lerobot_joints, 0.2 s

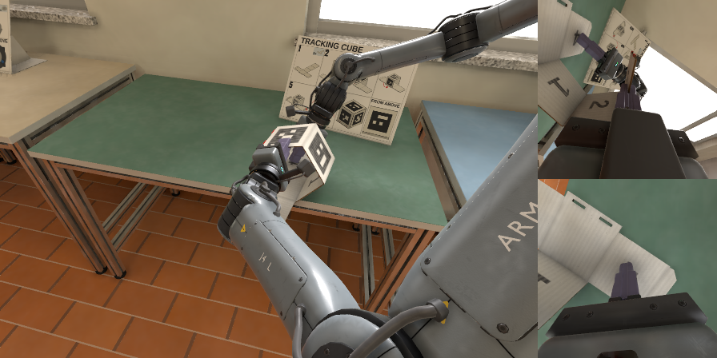R joints 48 19 -76 68 -48 -22 -129, 521 -12 19, 17 38 -91, 91 -41 0, 0. L joints -1 41 -29 94 -26 31 133, 452 125 164, 46 -89 -3, 32 13 94, 2. Torso joints 514. Base. Camera 92 550 535, 52 -55 -65, -70 -71 4
{"right_j1.pos": 47.9, "right_j2.pos": 18.9, "right_j3.pos": -75.7, "right_j4.pos": 67.9, "right_j5.pos": -47.9, "right_j6.pos": -21.6, "right_j7.pos": -129.4, "right_grip.pos": 0, "left_j1.pos": -0.9, "left_j2.pos": 41.1, "left_j3.pos": -28.9, "left_j4.pos": 94.2, "left_j5.pos": -25.8, "left_j6.pos": 30.7, "left_j7.pos": 133.1, "left_grip.pos": 2, "t1.pos": 513.7, "forward.pos": 0.0, "left.pos": 0.0, "turn_left.pos": 0.0}

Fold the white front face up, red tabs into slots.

{"right_j1.pos": 47.7, "right_j2.pos": 19.0, "right_j3.pos": -75.9, "right_j4.pos": 67.8, "right_j5.pos": -48.0, "right_j6.pos": -21.7, "right_j7.pos": -129.4, "right_grip.pos": 0, "left_j1.pos": 1.2, "left_j2.pos": 39.7, "left_j3.pos": -28.9, "left_j4.pos": 90.3, "left_j5.pos": -28.1, "left_j6.pos": 31.0, "left_j7.pos": 144.0, "left_grip.pos": 0, "t1.pos": 512.1, "forward.pos": 0.0, "left.pos": 0.0, "turn_left.pos": 0.0}
